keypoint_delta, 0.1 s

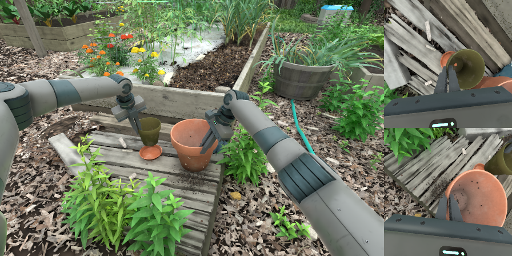R 44 544 605, -42 91 5, -34 -20 92, 8. L -251 535 728, 6 97 23, 80 -18 58, 5. Camera 792, 0 58 81, 100 0 0

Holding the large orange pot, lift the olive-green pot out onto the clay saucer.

R498500499499500505502501496 L496528500498500498505499503
